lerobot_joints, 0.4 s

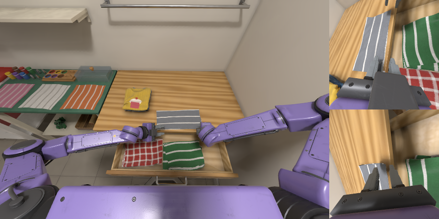R joints 113 46 33 136 -122 -81 43, 421 -229 840, 54 -19 -82, -84 -1 -55, 31. L joints 51 55 91 125 -142 -34 -4, 416 19 840, 40 -68 -61, -84 -1 -54, 31. Torso joints 754. Base. Head 0 55. Camera 122 0 1460, 58 0 -81, 0 -100 0
{"right_j1.pos": 112.6, "right_j2.pos": 45.7, "right_j3.pos": 32.8, "right_j4.pos": 135.8, "right_j5.pos": -122.4, "right_j6.pos": -80.6, "right_j7.pos": 43.3, "right_grip.pos": 33, "left_j1.pos": 51.5, "left_j2.pos": 54.8, "left_j3.pos": 90.9, "left_j4.pos": 125.3, "left_j5.pos": -141.7, "left_j6.pos": -34.4, "left_j7.pos": -4.1, "left_grip.pos": 33, "t1.pos": 754.4, "forward.pos": 0.0, "left.pos": 0.0, "turn_left.pos": 0.0, "pan.pos": 0.0, "tilt.pos": 54.5}

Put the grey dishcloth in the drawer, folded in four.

{"right_j1.pos": 121.6, "right_j2.pos": 46.9, "right_j3.pos": 34.8, "right_j4.pos": 135.0, "right_j5.pos": -105.3, "right_j6.pos": -76.0, "right_j7.pos": 28.7, "right_grip.pos": 33, "left_j1.pos": 59.8, "left_j2.pos": 56.1, "left_j3.pos": 90.2, "left_j4.pos": 128.5, "left_j5.pos": -122.3, "left_j6.pos": -39.2, "left_j7.pos": -7.5, "left_grip.pos": 33, "t1.pos": 754.5, "forward.pos": -0.2, "left.pos": 0.0, "turn_left.pos": 0.0, "pan.pos": 0.2, "tilt.pos": 54.4}
